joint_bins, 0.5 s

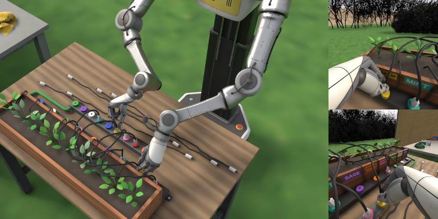R joints 43 22 -72 78 1 -78 147, 724 -92 94, 46 27 -85, 50 -87 0, 0, tips 17 40 135, 18 59 137, 7 47 80, -11 44 71. L joints 48 23 -67 58 7 -45 125, 823 124 93, 34 -41 -85, -77 -64 -1, 0, tips 17 -40 135, 18 -60 136, 6 -47 80, -11 -43 71. Torso joints 867. Base. Camera 1364 639 1340, -52 -38 -77, -61 79 2

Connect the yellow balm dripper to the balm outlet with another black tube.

125 124 126 115 125 138 131 0 130 145 120 132 109 119 128 128 124 128 128 125 127 120 127 109 124 141 129 0 130 107 119 132 150 117 129 128 125 128 129 126 128 128 128 128
